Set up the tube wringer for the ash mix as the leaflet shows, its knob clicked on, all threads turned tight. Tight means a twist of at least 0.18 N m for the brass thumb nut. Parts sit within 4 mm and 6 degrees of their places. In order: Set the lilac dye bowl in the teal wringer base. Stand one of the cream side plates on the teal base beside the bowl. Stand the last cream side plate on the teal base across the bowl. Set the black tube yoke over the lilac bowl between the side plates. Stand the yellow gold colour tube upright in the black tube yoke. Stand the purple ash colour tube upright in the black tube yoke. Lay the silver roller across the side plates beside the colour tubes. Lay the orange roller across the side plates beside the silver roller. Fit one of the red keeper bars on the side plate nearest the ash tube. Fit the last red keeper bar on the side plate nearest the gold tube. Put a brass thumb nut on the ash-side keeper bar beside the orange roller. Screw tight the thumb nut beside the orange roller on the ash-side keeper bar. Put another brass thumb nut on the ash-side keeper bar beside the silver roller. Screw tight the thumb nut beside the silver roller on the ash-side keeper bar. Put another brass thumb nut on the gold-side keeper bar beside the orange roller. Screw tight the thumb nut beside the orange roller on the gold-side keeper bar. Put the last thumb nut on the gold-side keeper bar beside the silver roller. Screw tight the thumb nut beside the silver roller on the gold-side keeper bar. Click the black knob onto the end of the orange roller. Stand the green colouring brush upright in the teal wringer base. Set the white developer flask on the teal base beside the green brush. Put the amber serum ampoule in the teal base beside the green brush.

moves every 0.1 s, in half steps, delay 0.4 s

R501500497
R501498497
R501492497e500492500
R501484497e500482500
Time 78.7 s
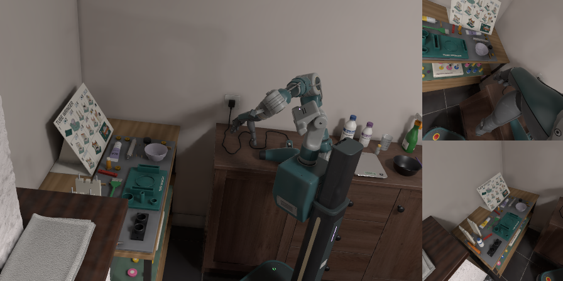C531 R556713614499600499429500571096t515488623i521606624m504606625r487607622l472604602e622672664

R501476497e500474500
R501468497e498468501
R499460498e498460501
R499454498e500456500
R501448497e502456499
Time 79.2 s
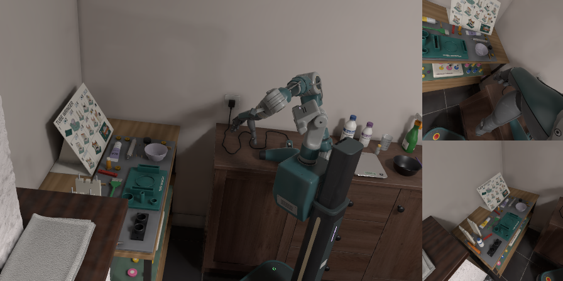C531 R556712614500600499429500571096t515488623i521606624m504606625r487607622l472604602e622670664

R501446497e501456497
R501452497e500456500
R501456497e500456500
R501458497e500458500
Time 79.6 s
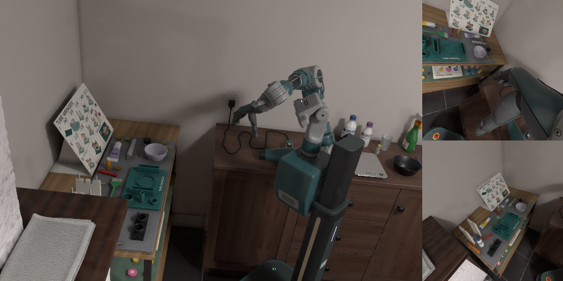C531 R556703614499600499429500571096t515488623i521606624m504606625r487607622l472604602e622662664

R501458497e500458500
R501458497e500458500
R501460497e498458501
R501458497e500458500
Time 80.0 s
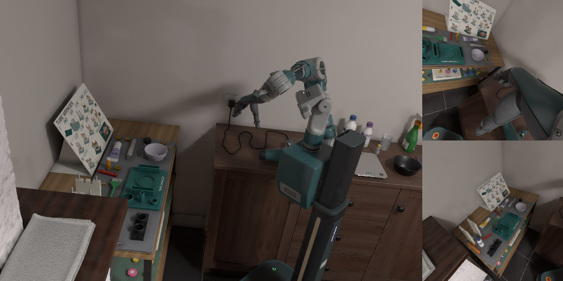C531 R556692614499600499429500571096t515488623i521606624m504606625r487607622l472604602e622653664

R501458497e500458500
R501458497e500458500
R501460497e499458503
R501458497e498458501
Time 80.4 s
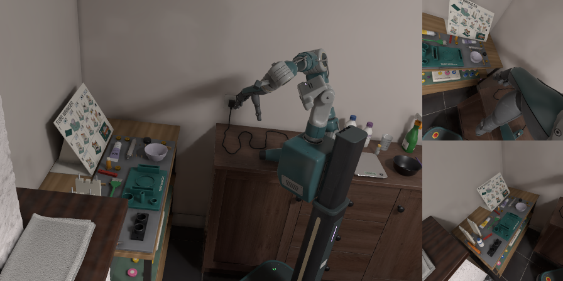C531 R556683614499600499429500571096t515488623i521606624m504606625r487607622l472604602e622644664

R501458497e500458500
R501458497e500458500
R501456497e500458500
R501458497e500458500
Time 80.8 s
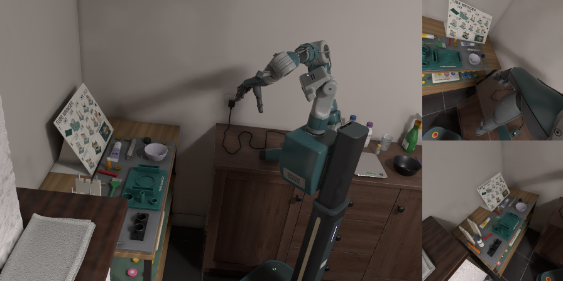C531 R556675614499600499429500571096t515488623i521606624m504606625r487607622l472604602e622635664

R501460497e500458500
R501460497e500458500
R501456497e500458500
R501456497e500458500
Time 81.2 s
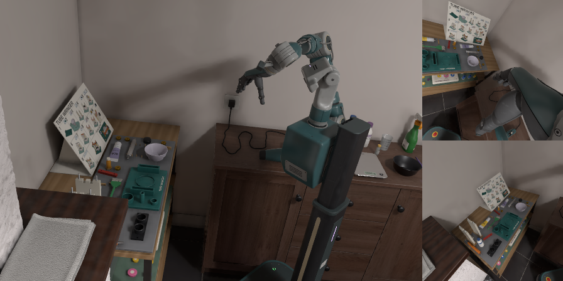C531 R556666614499600499429500571096t515488623i521606624m504606625r487607622l472604602e622626664

R501458497e500458500
R501460497e498458501
R501458497e498458501
R501458497e500458500
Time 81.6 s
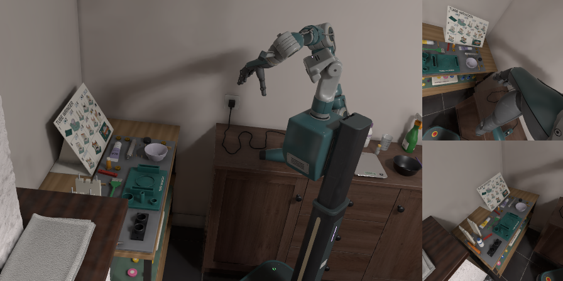C531 R556657614500600499429500571096t515488623i521606624m504606625r487607622l472604602e622618664

R501458497e500458500
R501456497e500458500
R501458497e500458500
R501462497e498458501
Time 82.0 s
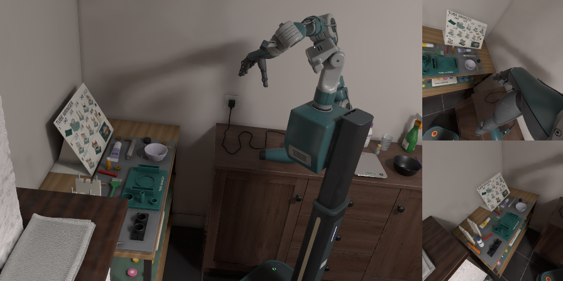C531 R556648614499600499429500571096t515488623i521606624m504606625r487607622l472604602e622609664

R501468497e499458503
R501476497e499466503
R501484497e498480501
hold
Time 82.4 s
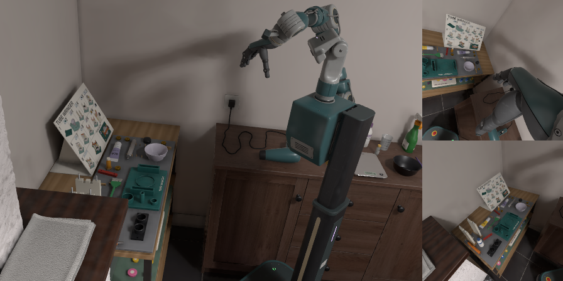C531 R556639614499600499429500571096t515488623i521606624m504606625r487607622l472604602e622600664

hold
hold
hold
hold
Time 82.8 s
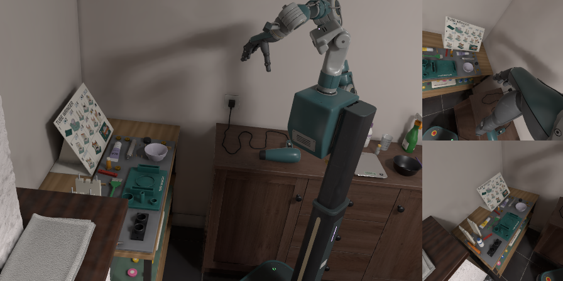C531 R556634614499600499429500571096t515488623i521606624m504606625r487607622l472604602e622593664

B502502505
B506505514
B512510527
B518514539
B523519550
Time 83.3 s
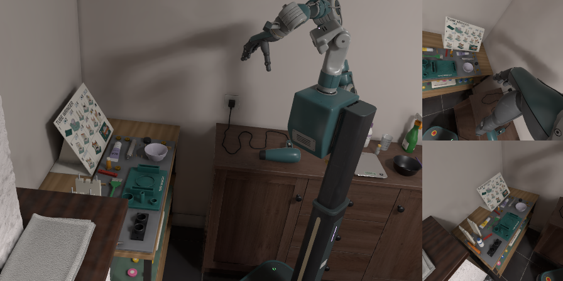C531 R556634614500600499429500571096t515488623i521606624m504606625r487607622l472604602e622593664

B526523560
B529526568
B531528574
B533530577
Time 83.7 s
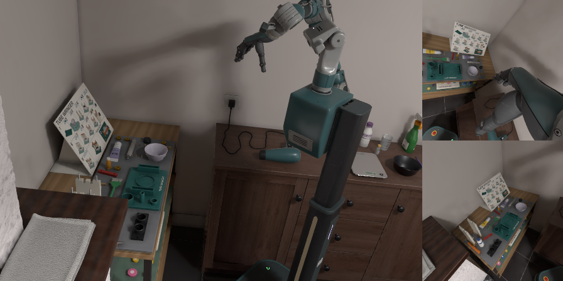C531 R548634608499600499423500564096t515488623i521606624m504606625r487607622l472604602e612593664

B534531580
B534531580
B533530579
B531529575
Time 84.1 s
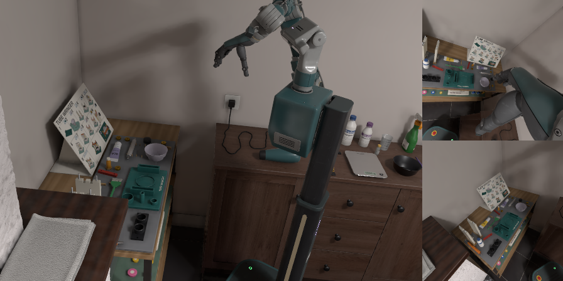C531 R533634594500600499413500550096t515488623i521606624m504606625r487607622l472604602e584593659

B529526570
B527523562
B523520553
B519516542
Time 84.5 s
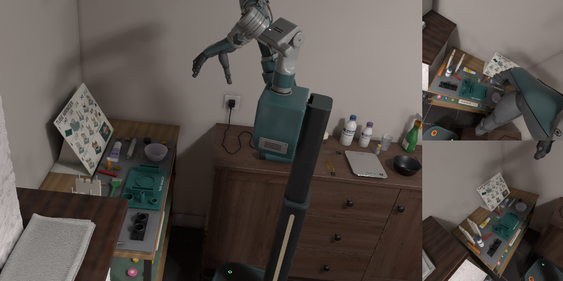C531 R516634572500600499404500529096t515488623i521606624m504606625r487607622l472604602e551593647

B513511531
B508506519
hold
hold
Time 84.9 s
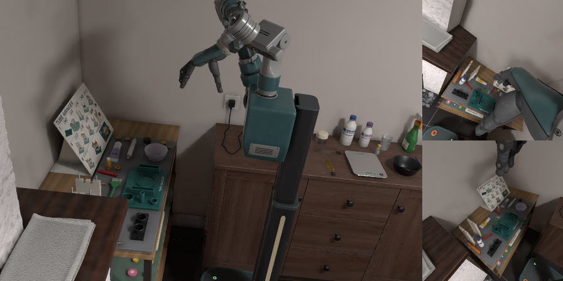C531 R507634549500600499400500509096t515488623i521606624m504606625r487607622l472604602e528593631

hold
R500500500
hold
hold
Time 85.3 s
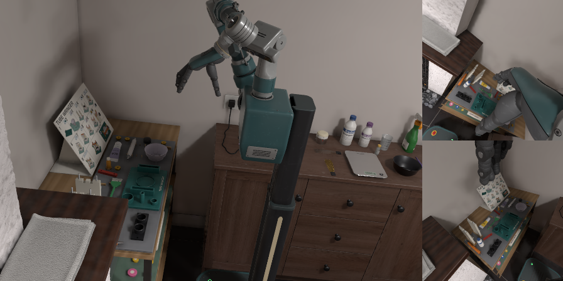C531 R506634543500600499400500504096t515488623i521606624m504606625r487607622l472604602e521593625

hold
hold
hold
hold
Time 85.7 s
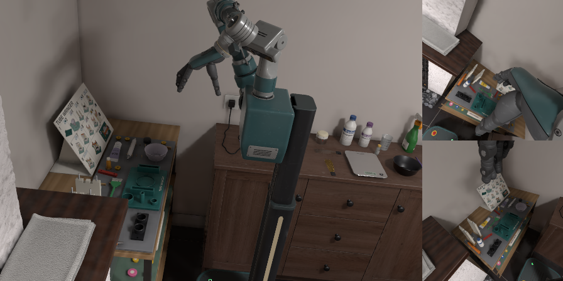C531 R506634544500600499400500504096t515488623i521606624m504606625r487607622l472604602e521593626

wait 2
Ri501500500r500489501l500498501
Ri502500500m501500500r500458494l502476507
Ri502500500m502500500r502437467l506446496
Rm502500500r503450448l507440468
Rl505463455
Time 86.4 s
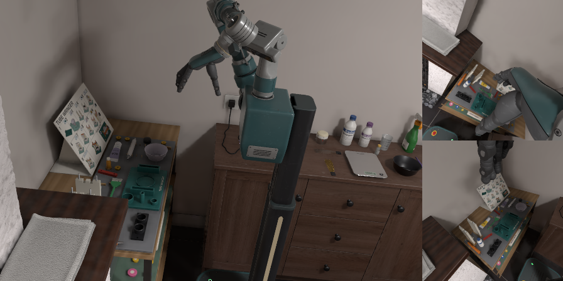C531 R506634544500600499400500504096t515488623i521606624m504606625r487607622l472604602e521593625

Rl501490465
Rl500500486
Ri500498501r500501495l500501494
R498512510500492500500t500506501i500491501m500494500
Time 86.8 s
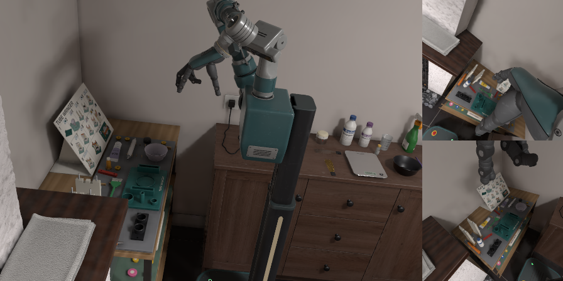C531 R506634544500600499400500504096t515488623i523605624m506606625r489542590l477549597e521593625

R491528527501482497500t500511501i500486501m500488500
R482550549501468493500t500512501i501488500m500488500
R474568565500456491500t500513500i501490500m500488500
R470580578500450491500t500512500i500489500m500488500
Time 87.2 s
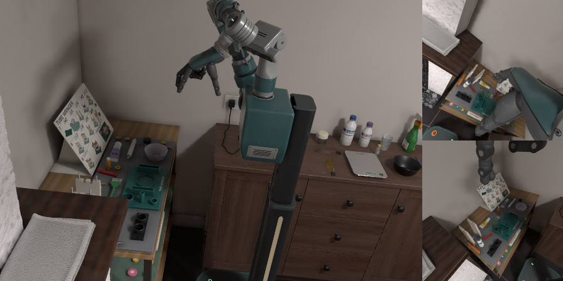C531 R506634544500600499400500504096t515488623i523605624m506606625r490539570l478538562e521593625

R468584583503446492500t500513500i500489500m500488500
R471588584503444492500t500513500i500489500m500488500e456606621
R473590581502444490500t500511500i500488500m500488500e471616620
R476590581503444492500t500510500i500488500m500488500e488622614
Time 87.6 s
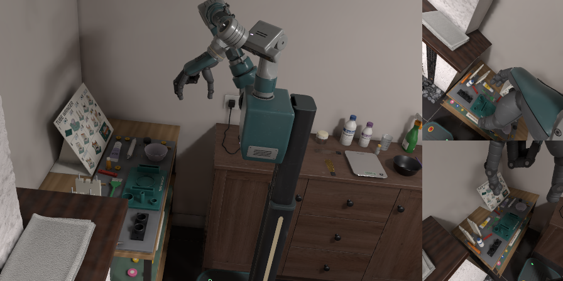C531 R502643553504600500402504483074t515502624i524589626m506592625r490540566l479539560e512600639

R477590583503446492500t500509500i500494500m500490500e504624606
R480590584504448494500t500504500i500496500m500495500e523618598
R482590585504448494500t500503500m500497500e538610588
R484590584504448494500i500497499m500498499e549602579
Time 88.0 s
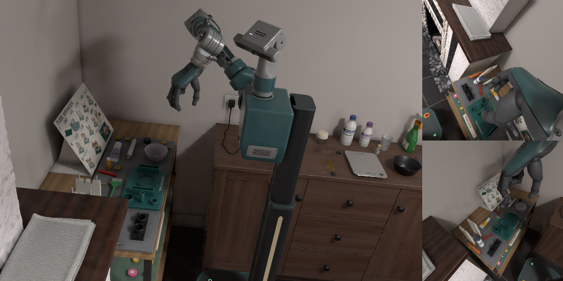C531 R496661571509600504416510446043t515517624i524575626m506577625r490540566l479539560e502622664

R486590583503448496500t501510497i499494498m500494498r500500498l500500498e556592566
R486592583503448496500t500502500i500499500m500499500r500500499l501500500e559578555
R487592585504446498500t500506499i500498500m500498500r500500499l500500499e561562545
R489592584504446500500t499497501i500503501m500503501r500500501l500500501e556552535
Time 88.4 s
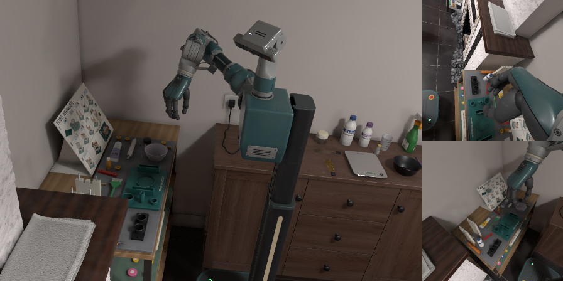C531 R491680590512599510443515419027t515525624i524567626m506567625r490540566l479539560e506647685

R490592583505446502500e551542530
R492592582504444504500
R492594582505444506500
R492594582505444506500
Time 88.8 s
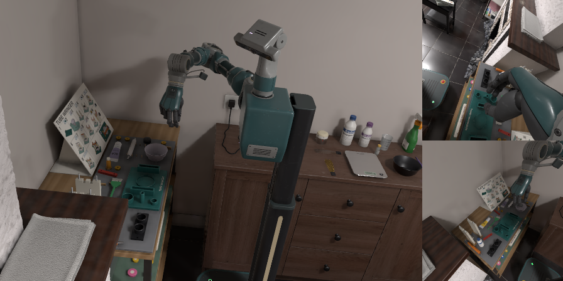C531 R488697606511598515472517405019t515530624i523564625m506564625r490540565l479539559e518663697

R492594582505444506500
R492592582504444507500
R493592584504446507500
R493592584505448506500
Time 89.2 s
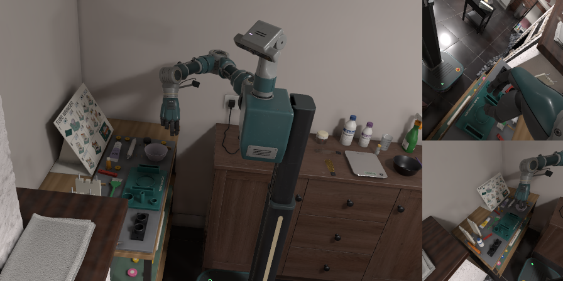C531 R485720626500598521515521403023t515528624i523566625m506566625r490540566l479539560e527671702

R493592584505448506500e510510502
R494590581505450506500
R493586580506454508500
R495578570505458506500
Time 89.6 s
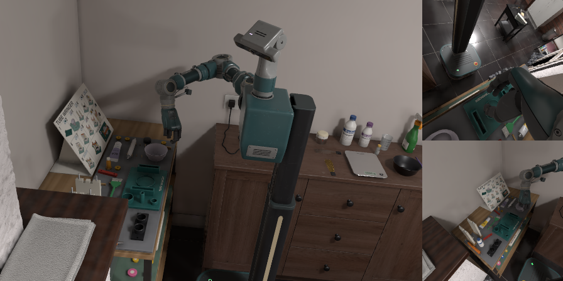C531 R482737642489597522546524414023t515528624i523566625m506566625r490540566l479539560e533676704

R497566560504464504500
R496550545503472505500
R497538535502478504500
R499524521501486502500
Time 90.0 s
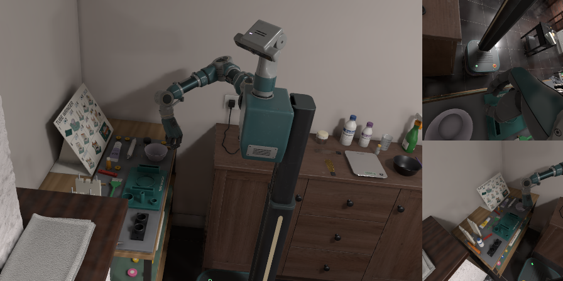C531 R480759662476595519574531440023t515528624i523566625m506566625r490540566l479539560e535679704

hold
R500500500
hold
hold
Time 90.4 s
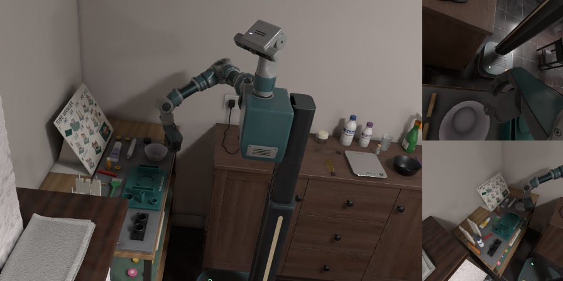C531 R478771673470594515584534458023t515528624i523566625m506566625r490540566l479539560e535682704

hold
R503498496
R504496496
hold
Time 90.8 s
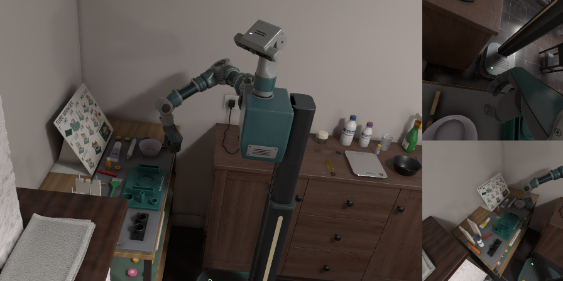C531 R478772674469594514585534460023t515528624i523566625m506566625r490540566l479539560e535682704

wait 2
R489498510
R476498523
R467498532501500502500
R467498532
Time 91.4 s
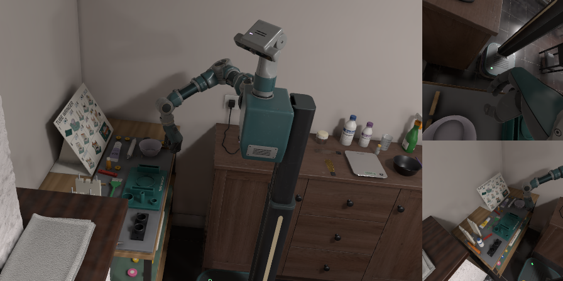C531 R478772674469594514585534460023t515528624i523566625m506566625r490540566l479539560e535682704

R473496527
R480496519
R489496510
hold
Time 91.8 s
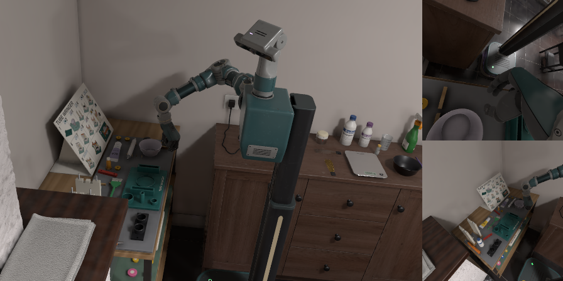C531 R474772678469594514585535460023t515528624i523566625m506566625r490540566l479539560e533682703

hold
hold
R496516502498500501500
R491532505
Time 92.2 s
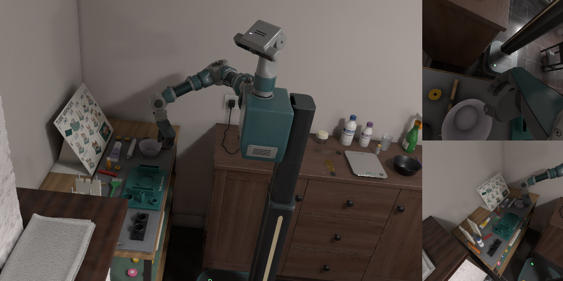C531 R469771683468594515585535460023t515528624i523566625m506566625r490540566l479539560e531683702

R488542504500502500500e476514488
R488542504
R488534504
R492528502
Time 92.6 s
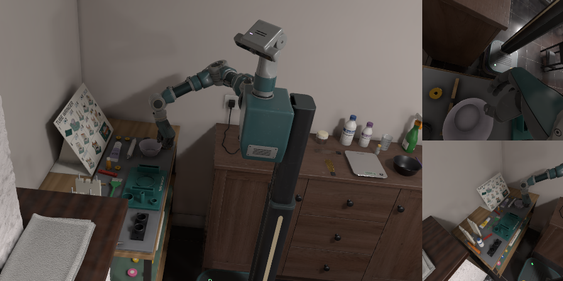C531 R468773684468594514585535459023t515528624i523566625m506566625r490540566l479539560e531683702

R498516501
hold
hold
hold
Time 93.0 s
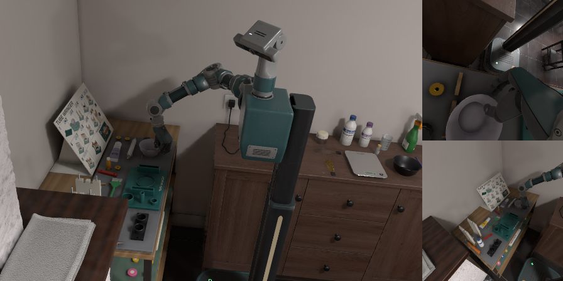C531 R465781685468594514584535459023t515528624i523566625m506566625r490540566l479539560e526687699

R501498497t500503500i500497500m500497500
Rt500505500i500495500m500495500
Ri500495500
Rt500504500i500495500m500495500
Rt500503500i500495500m500495500
